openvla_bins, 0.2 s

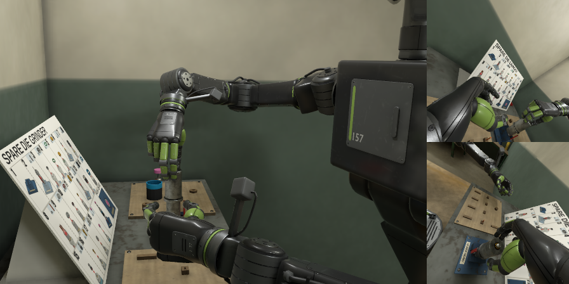R -93 66 940, -1 97 22, -14 22 -97, 50, tips 15 14 124, 24 79 125, 6 80 125, -10 40 65, -22 39 59. L -73 111 695, -15 -21 97, 99 -1 15, 25, tips 15 -19 124, 15 -74 125, 7 -43 74, -10 -40 66, -21 -39 59. Base. Camera 415, 2 -98 -20

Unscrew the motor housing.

128 128 127 126 197 142 134 128 128 128 128 128 128 128 128 128 128 128 128 128 128 128 128 128 128 128 128 128 65 128 128 128 128 128 128 128 128 128 128 128 128 128 128 128 128 128 128
